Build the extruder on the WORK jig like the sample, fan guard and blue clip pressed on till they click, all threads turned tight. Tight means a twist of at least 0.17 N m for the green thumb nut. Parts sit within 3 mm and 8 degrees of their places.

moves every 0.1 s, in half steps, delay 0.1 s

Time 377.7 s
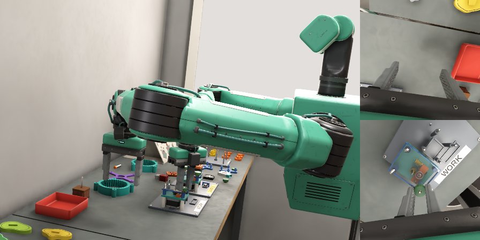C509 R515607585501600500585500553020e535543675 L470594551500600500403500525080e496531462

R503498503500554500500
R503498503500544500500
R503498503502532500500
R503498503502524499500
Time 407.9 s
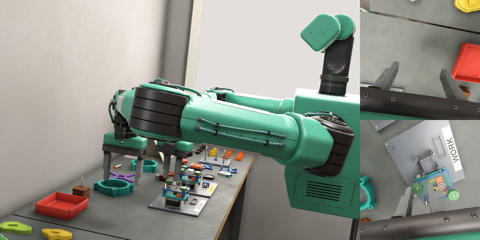C509 R505604599499600503587502451027e542546682 L471594551500600500403500525080e496530462

R498500501498516500500
R495502505496530499500
R497502503496524499500
hold
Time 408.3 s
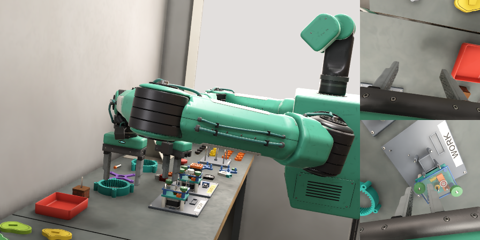C509 R504604600500600501580501440027e542547683 L471594551500600500403500525080e496530462

hold
R502504500
R502510500
R502512500
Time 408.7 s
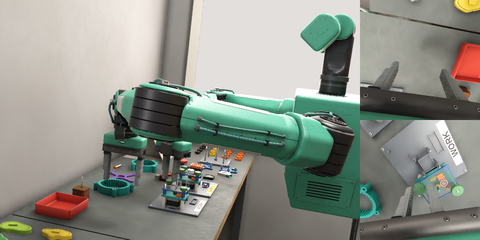C509 R504605600500600501579500438027e542547683 L471594551500600500403500525080e496530462

R502510500500500500490
R502506500
hold
hold
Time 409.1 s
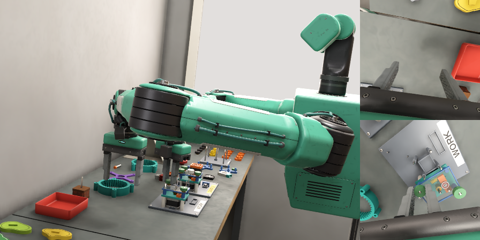C509 R504607600500600501579500438021e542548683 L471594551500600500403500525080e496530462

R502500500500508500500
R502500500500548500496
R502500500500592500500
R502500500500614500500
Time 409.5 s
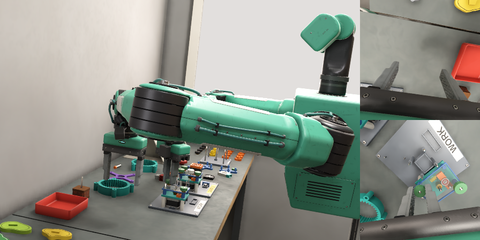C509 R504607600500600501562501422021e542549683 L471594551500600500403500525080e496530462

R502500500500618500500
R502500500500618502500e499502498
R502500500500616502500
R502500500500616502500
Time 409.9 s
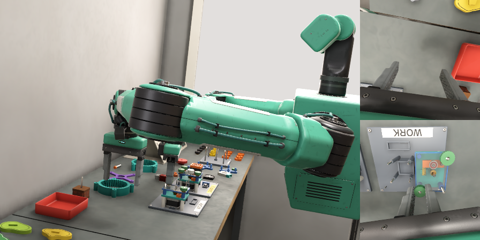C509 R504607600500600501481501402021e542550683 L471594551500600500403500525080e496530462

R502500500500618500500
R502500500498618501500
R502500500500616502500
R502500500500616500500
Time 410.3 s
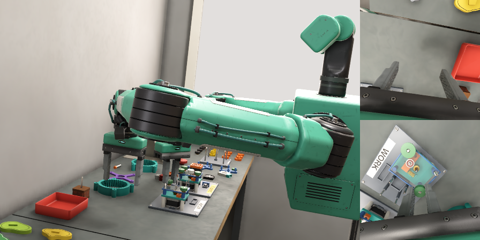C509 R504607600500600500413500451021e542551683 L471594551500600500403500525080e496530462

R502500500500618500500
R502500500500618500500e500502500
R502500500500618502500
R502500500500618502500
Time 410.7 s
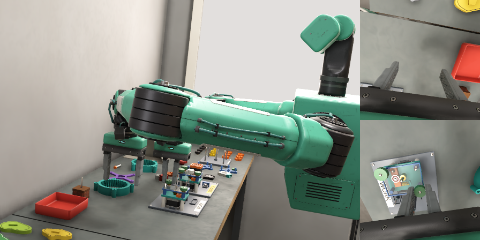C509 R504607600501600501406500534021e542552683 L471594551500600500403500525080e496530462

R502500500500618502500
R502500500500618500500
R504500501500618500500
R504500501500616502500
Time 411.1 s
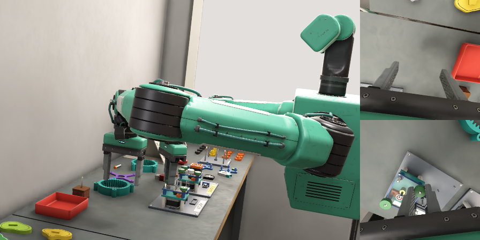C509 R503607600500600501466499594021e542554683 L471594551500600500403500525080e496530462

R504500501500616502500
R504500501500618500500e500506500
R502500500498618500500
R502500500498616500500
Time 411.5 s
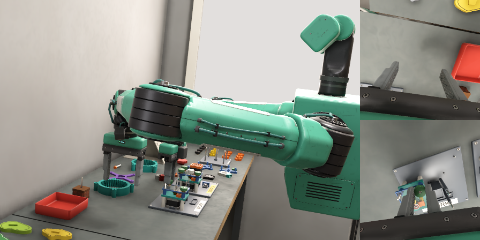C509 R503607600500600501550499587021e543556683 L471594551500600500403500525080e496530462

R502500500500614500500
R502498499500600500500
R502498499500582500500
R502498499500562500500
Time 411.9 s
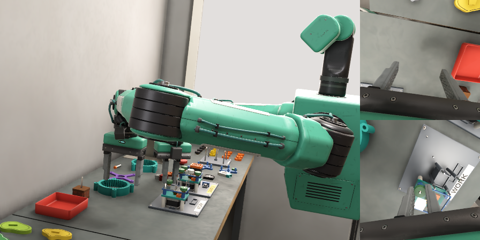C509 R504607600500600501596499527021e543558682 L471594551500600500403500525080e496530462

R502498499500548502500
R502498499500534502500
R502498499500522500510
R502498499500510500505
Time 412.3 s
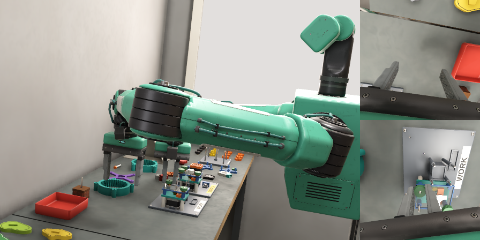C509 R504607600500600501600500495022e543559682 L471594551500600500403500525080e496530462

R502498500
R502492500
R502484500
R502482500
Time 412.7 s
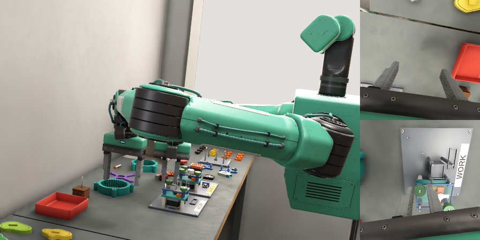C509 R504606600500600501600500492026e543559682 L471594551500600500403500525080e496530462

R502484500
R502490500500490500500
R502494500500472500500
R502498500500438500500
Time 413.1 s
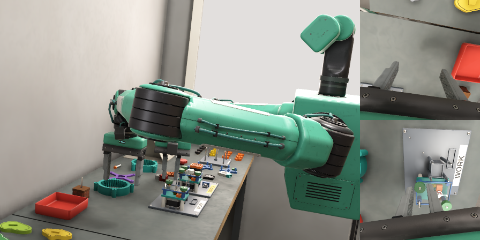C509 R504604600500600501600500498026e542558682 L471594551500600500403500525080e496530462

R502498500500406500500e501488504
R502498500500392500500
R502498500500388500500
R502500500500386500500
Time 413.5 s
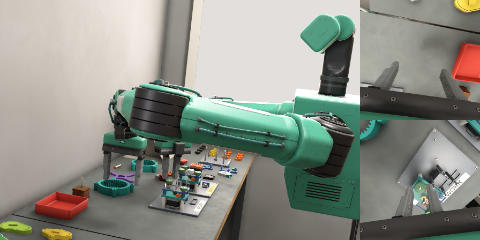C509 R504604600500600501579499561026e542555682 L471594551500600500403500525080e496530462

R502500500500386500500
R502498500500388500500
R502498500500388500500
R502498500500388500500
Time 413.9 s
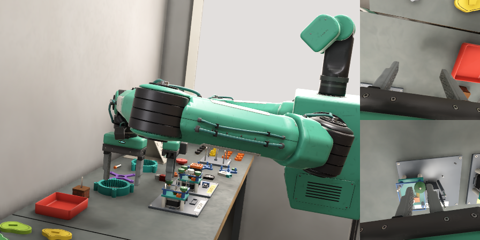C509 R504604600501600500507499600026e542555683 L471594551500600500403500525080e496530462

R502498500500388500500e500488502
R502498500500388500500
R502498499500388500500
R502498499500386500500
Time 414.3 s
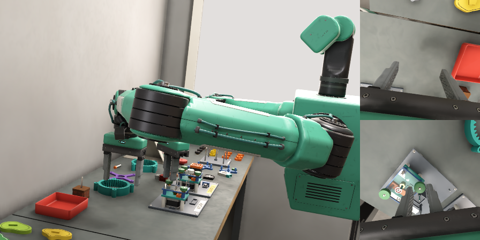C509 R504604600501600501432500573026e542553683 L471594551500600500403500525080e496530462

R502498500500386500500
R502498500500388500500
R502498500500388500500
R502498500500388500500
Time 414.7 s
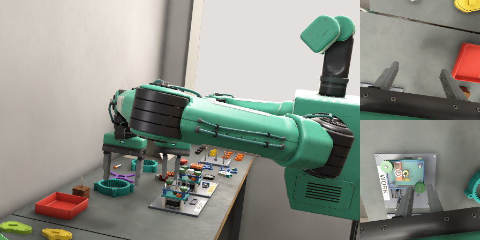C509 R504604600500600501400500498026e542552683 L471594551500600500403500525080e496530462

R502498500500386500500e499490498
R502500500500386500500
R502500500500388500500
R502500500500388500500
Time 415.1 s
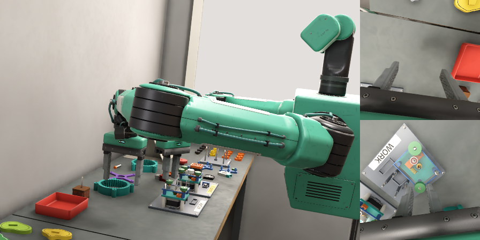C509 R504604600500600500434500425026e542550683 L471594551500600500403500525080e496530462

R502498500500388500500
R502498500502386500500
R502500500502394500500
R502506500500432500500
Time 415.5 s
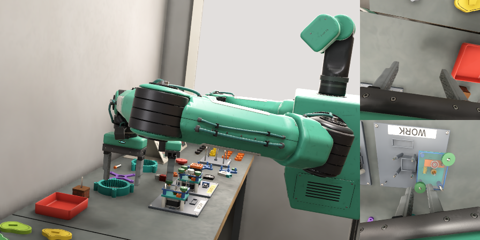C509 R503604600500600501511501401026e542550683 L471594551500600500403500525080e496530462

R502512500
R502514500
R502512499500500500487
R502508499
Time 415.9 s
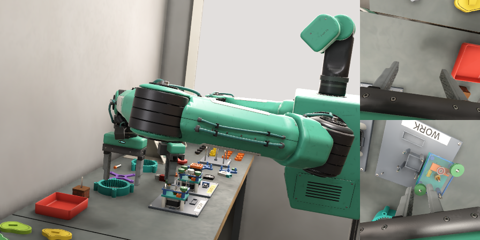C509 R503606600500600500530500405026e542551683 L471594551500600500403500525080e496530462

R502502500
hold
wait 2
R502502500500548500500
R502502500500594500500e499502498
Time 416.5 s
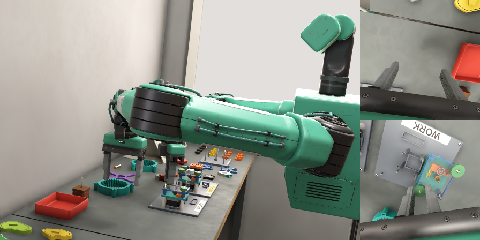C509 R504607600500600500531500405021e542552683 L471594551500600500403500525080e496530462

R502502500500614500500
R502502500500616500500
R502502500500616500500
R502502500500616500500
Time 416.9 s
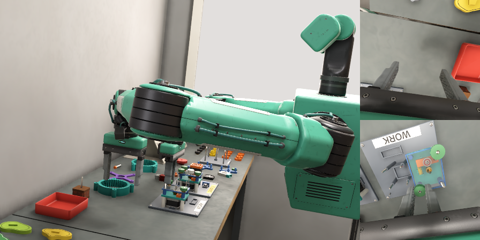C509 R504607600500600501457501410021e542552683 L471594551500600500403500525080e496530462

R502502500500618502500
R502502500500618502500
R502502500500616502500
R502502500500614502500
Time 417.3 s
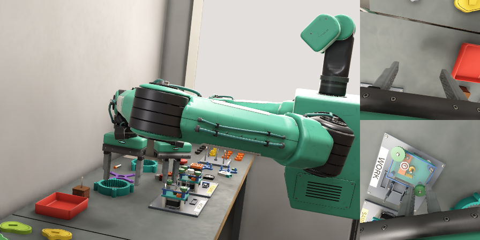C509 R504607600500600501404501472021e542554683 L471594551500600500403500525080e496530462

R502502500500616502500e500504500
R502502500500616502500
R502502500500616502500
R502502500500616502500
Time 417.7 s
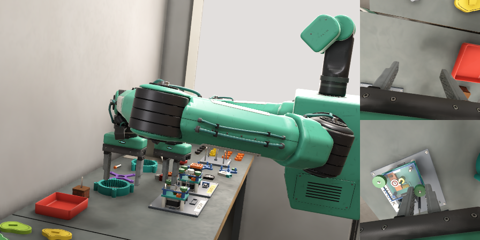C509 R504607600501600501415500553021e542555683 L471594551500600500403500525080e496530462

R502500500500616502500
R502500500500614502500
R502500500500600500500
R502500500500584500500
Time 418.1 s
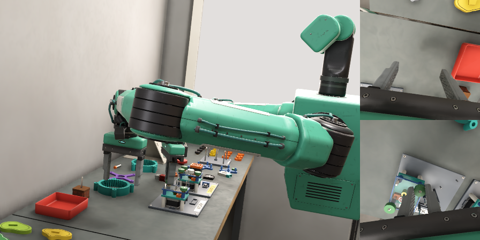C509 R504607600500600501483500599021e543558683 L471594551500600500403500525080e496530462

R502500500500564500500
R502500500500548500500
R502500500500534500500
R502500500500524500500
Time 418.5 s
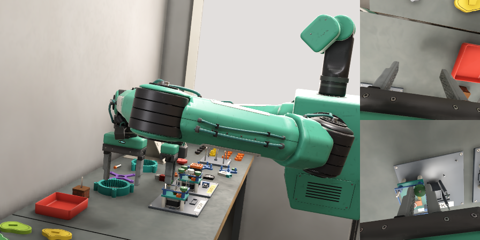C509 R504607600500600501532499595021e543559682 L471594551500600500403500525080e496530462

hold
R502500500500506500500
hold
hold
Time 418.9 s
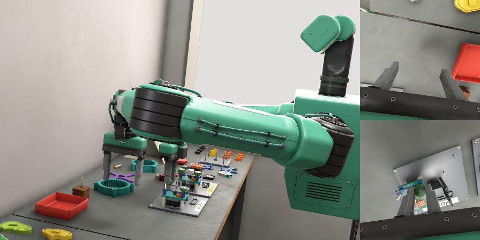C509 R504607600501600501542499591021e543560682 L471594551500600500403500525080e496530462

R502500500500500500510
R502500500500500500505
R502496500
R503472503
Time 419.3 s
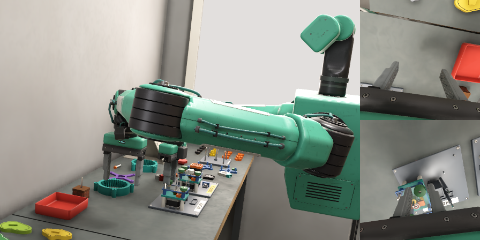C509 R504607600501600501542499591026e543560682 L471594551500600500403500525080e496530462

R508450510500494502510
R525446543500476502500
R545454578500456500500
R556472601500444500500
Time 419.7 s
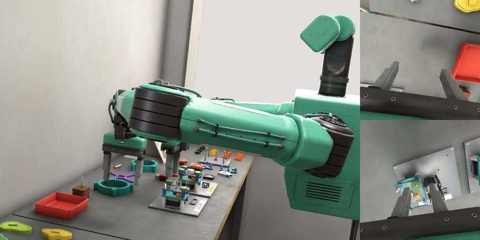C509 R506599604500600500535500594036e545556686 L471594551500600501403500525080e496530462

R561490609500438498500e595488584
R562498611500436498500e609490581
R562498611500436500500
R564498612500434500500
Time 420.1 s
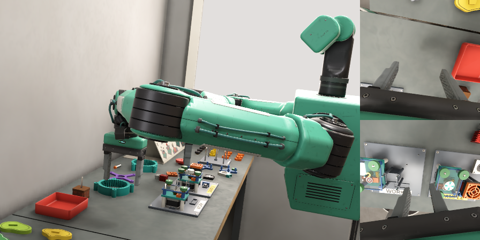C509 R518596626500600500492500600036e566553704 L471594551500600500403500525080e496530462

R564500613502434499500
R562498613502434499500
R562498611500434500500
R562500611500434500500
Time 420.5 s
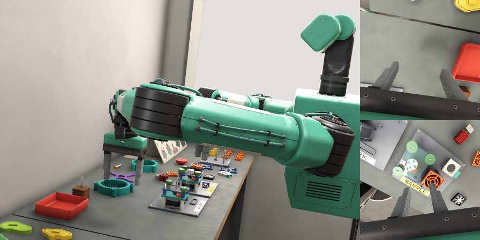C509 R532596650500600500446500584036e595551716 L471594552500600500403500525080e496530462

R562498611502434500500
R562498611502434499500
R561498611500436498500
R561498611500436500500
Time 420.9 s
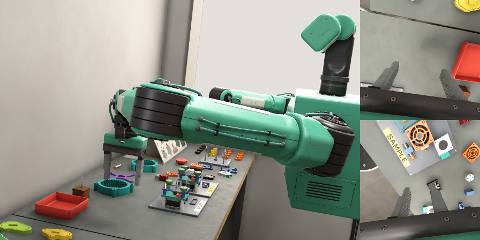C509 R546596674500600500413500550036e626548719 L471594552500600500403500525080e496530462

R562498611500434500500
R563498609502434500500e591484478
R561500609502434500500e580492475
R556508603502438500500e565494476
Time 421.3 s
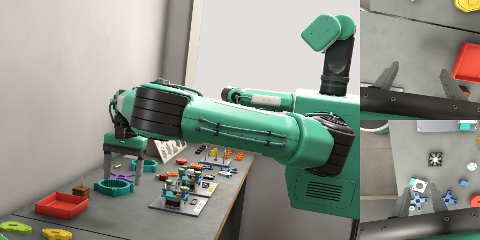C509 R559596698501600500400501504036e650543715 L471594552500600500403500525080e496530462

R553518597502442499500e552490479
R546536583502450499500
R538550566500460500500
R525560541500474500500
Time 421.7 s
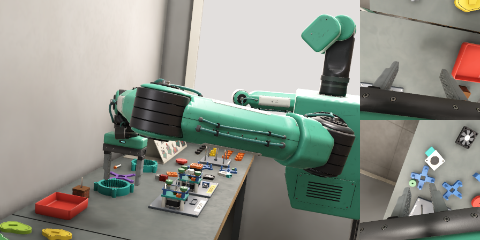C509 R571600719501600500407501463036e662541710 L471594552500600500403500525080e496530462

R514562520502486500500
R505550505502494500500
R502530500
R500512498
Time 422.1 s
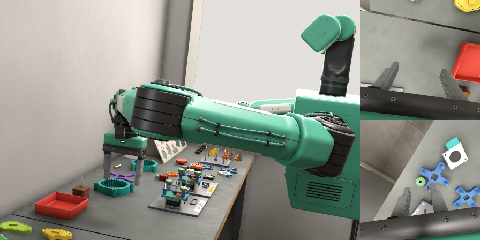C509 R575613725501600500413501451036e664539709 L471594552500600500403500525080e496530462

hold
hold
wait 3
R499496496
R497496495
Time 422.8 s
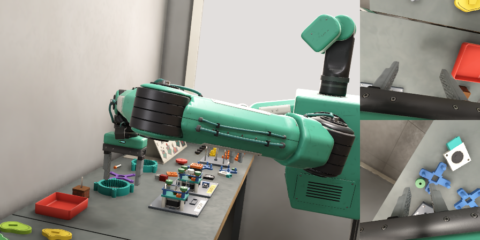C509 R575615725501600500413501451036e663539709 L471594552500600500403500525080e496530462

hold
hold
hold
R502514499
R504530501
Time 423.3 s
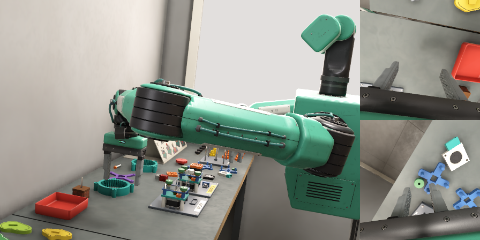C509 R574615725501600500413501451036e663540709 L471594552500600500403500525080e496530462

R504536501
R500532498
R501518496
hold
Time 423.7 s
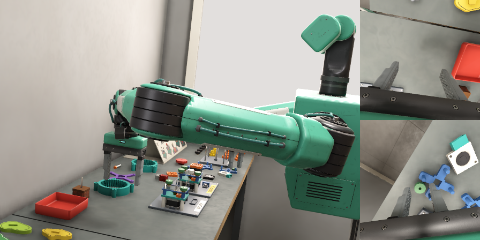C509 R574622726501600500413501451036e661540710 L471594552500600500403500525080e496530462

R502498499
R500498498500500500481
hold
hold
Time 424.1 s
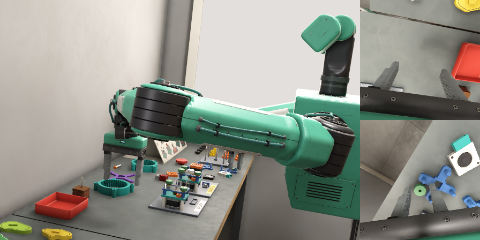C509 R574623725501600500413501451027e661540710 L471594552500600500403500525080e496530462

hold
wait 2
R502470499
R503442497
R500418490500498500500e512504494
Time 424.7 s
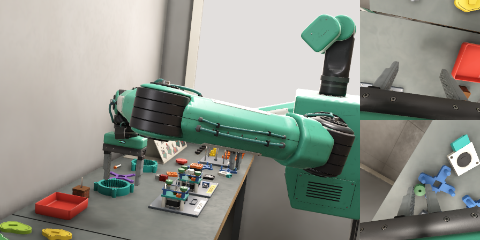C509 R574621726501600500413501451021e661539710 L471594552500600500403500525080e496530462

R492406480500494500500e502510499
R480406461500488500500
R469418437500480500500
R460436417500474498500
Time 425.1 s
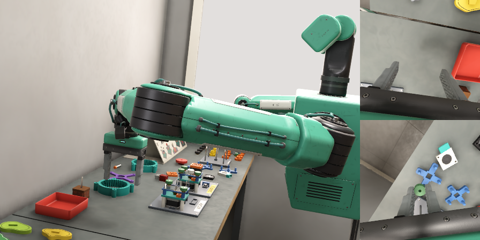C509 R572602721501600500415501447021e663540709 L471594552500600500403500525080e496530462

R453454403500470498500
R448470396500468500500
R445482391498466500500
R444492386498466500500
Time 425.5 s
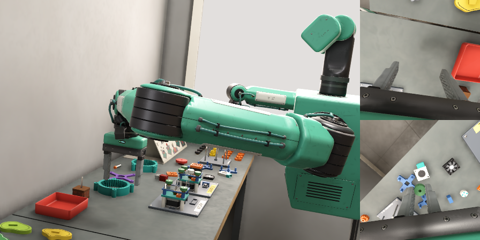C509 R562592702501600501428501430021e653542714 L471594552500600500403500525080e496530462

R443496384500466500500
R443498384500464502500
R443498384500464502500e370516511
R443498384498464500500e364512503
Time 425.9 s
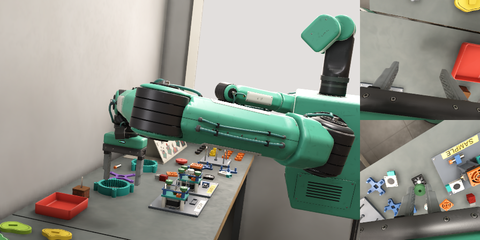C509 R549591678501600501449501414021e630547719 L471594552500600500403500525080e496530462

R443498384498464500500
R443498384500464500500
R442498386500464500500
R443498384500464500500
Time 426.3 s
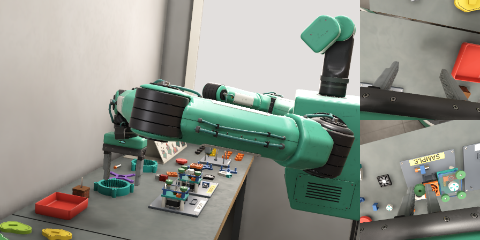C509 R536591654501600501473501404021e600549718 L471594552500600500403500525080e496530462

R445498384500466502500
R444498386500466502500e373504438
R444498386498464500500e378502426
R442498386498464500500e384500417
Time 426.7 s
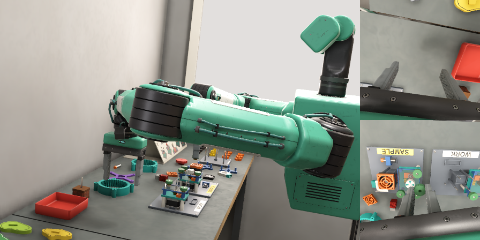C509 R523592630501600501499501400021e570552706 L471594552500600500403500525080e496530462

R442500386500464502500
R444500386500466502500
R447504391500466502500
R454514407500472502500
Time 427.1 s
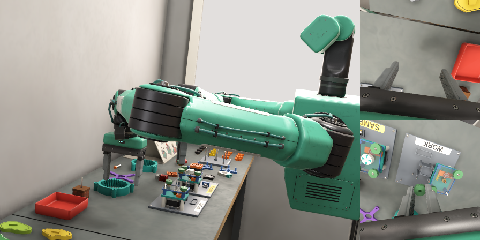C509 R510592605502600501525500403021e546552688 L471594551500600500403500525080e496530462

R465522430500478502500
R479528458498486501500
R490528479498492500500
R497522493
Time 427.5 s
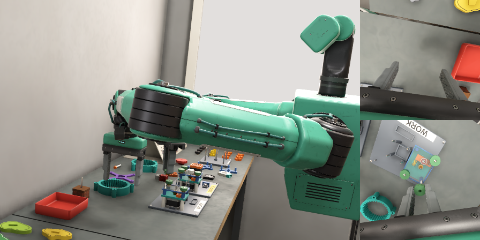C509 R501596590501600501542500409021e535553673 L471594551500600500403500525080e496530462

R500514500
R501508502
R501506502
hold
